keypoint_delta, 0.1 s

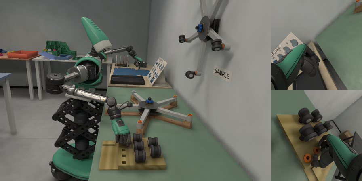R -31 562 826, 0 100 1, 57 1 -82, 21, tips 16 22 107, 17 72 108, 6 44 74, -10 40 66, -21 39 60. L 53 384 1893, 0 100 -1, -100 0 2, 0, tips 21 -44 80, 18 -48 125, 6 -44 74, -10 -40 66, -22 -39 60. Base. Camera 590, 2 31 95, 100 -6 0

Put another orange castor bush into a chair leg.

R500507500498501504503501496i500499499m499500501r500501499l500500500 L500500500t499499500i500500500m501500500r500500500l500501500 B500500500
